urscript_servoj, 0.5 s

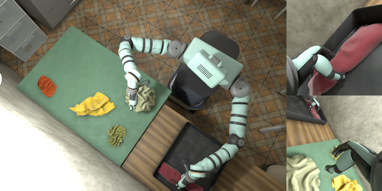R joints 103 87 -44 109 120 -95 55, 597 -238 163, 0 0 -100, 91 42 0, 40, tips 13 13 104, 18 66 105, 4 66 105. L joints 97 51 -49 62 79 -80 53, 806 241 1, 2 0 -100, -100 0 -2, 45, tips 12 -3 104, 18 -61 106, 4 -61 106. Torso joints 39. Base. Camera 748 -56 1245, -20 -15 -97, -57 82 -1
servoj([1.8028, 1.5130, -0.7639, 1.9022, 2.1026, -1.6495, 0.9582]) # right
rq_move(128) # right
set_thumb([0.013, 0.013, 0.104]) # right
set_index([0.018, 0.066, 0.105]) # right
set_middle([0.004, 0.066, 0.105]) # right
servoj([1.6958, 0.8980, -0.8501, 1.0802, 1.3774, -1.3930, 0.9272]) # left
rq_move(113) # left
set_thumb([0.012, -0.003, 0.104]) # left
set_index([0.018, -0.061, 0.106]) # left
set_middle([0.004, -0.061, 0.106]) # left
set_torso([0.039])
set_base([0.000, 0.000, 0.0000])

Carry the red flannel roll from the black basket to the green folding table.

rq_move(127) # right
servoj([1.6949, 0.8983, -0.8501, 1.0814, 1.3768, -1.3924, 0.9276]) # left
rq_move(164) # left
set_thumb([0.012, -0.005, 0.105]) # left
set_index([0.018, -0.057, 0.106]) # left
set_middle([0.004, -0.053, 0.106]) # left
set_base([0.000, 0.000, 0.0001])
